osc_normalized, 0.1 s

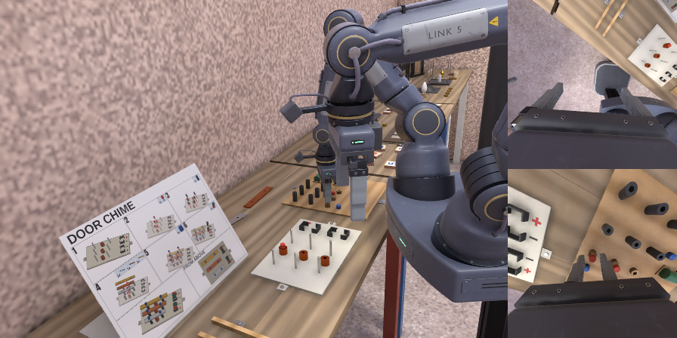R 301 -327 39, -1 0 -100, 1 -100 0, 28. L 350 303 359, 0 0 -100, 0 -100 0, 110. Base. Camera 464 883 651, 5 -92 -38, -100 -2 -9

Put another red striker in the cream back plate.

[-0.001, 0.002, -0.006, 0.000, 0.000, 0.000, 0.48, 0.000, 0.000, 0.000, 0.000, 0.000, 0.000, -1.00, 0.000, 0.000, 0.000]
